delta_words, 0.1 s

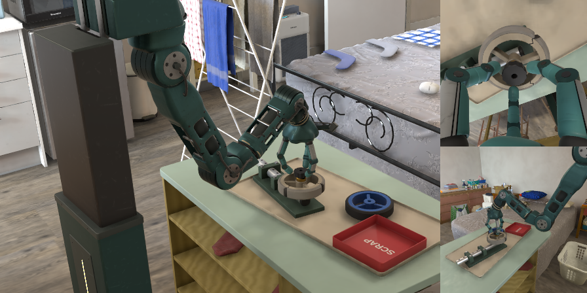R 168 866 1756, -1 100 0, -49 0 -87, 46, tips 0 -31 153, 27 16 153, -27 16 153. Base. Camera 998, -3 41 91, 100 7 0

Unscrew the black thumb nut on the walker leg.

R down 8 ccw 1 close 17t500509497i489493496m511493496 B500500500
